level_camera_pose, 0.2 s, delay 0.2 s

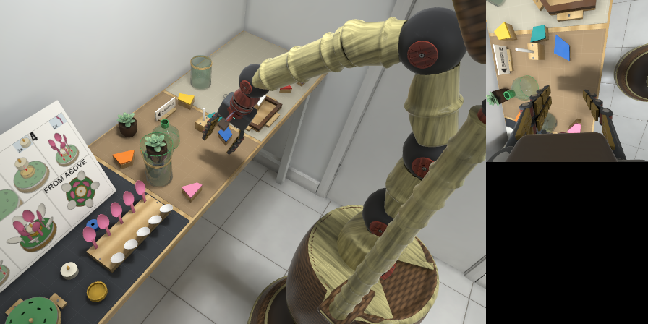R 19 851 812, -26 95 15, 84 31 -45, 71. Camera 950, 8 76 65, 99 -10 0
R505713453474595515584531455071

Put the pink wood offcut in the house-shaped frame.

R495714435471596496562516423071
